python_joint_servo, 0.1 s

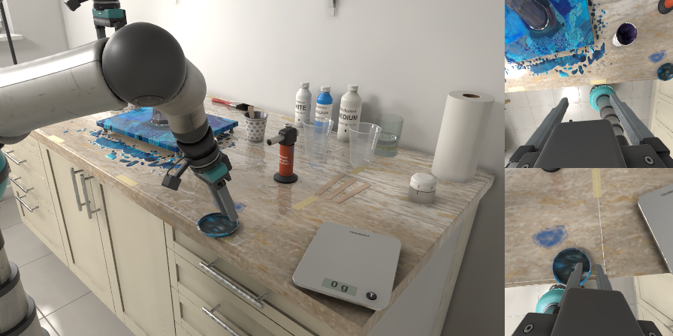R joints -48 120 24 121 70 -48 73, 403 -288 58, 34 -6 -94, -17 -99 0, 24. L joints 130 34 -112 85 -59 95 -134, 427 147 300, 0 0 -100, 0 -100 0, 80. Torso joints 302. Camera -93 -818 510, 66 61 -43, 68 -73 1
right.servo_j([-0.842, 2.103, 0.423, 2.112, 1.230, -0.833, 1.270])
right.gripper.move(0.024)
left.servo_j([2.261, 0.597, -1.949, 1.480, -1.021, 1.665, -2.340])
left.gripper.move(0.080)
torso.move(0.302)

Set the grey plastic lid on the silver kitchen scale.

right.servo_j([-0.882, 2.098, 0.416, 2.104, 1.182, -0.810, 1.294])
left.servo_j([2.260, 0.596, -1.949, 1.479, -1.021, 1.666, -2.340])
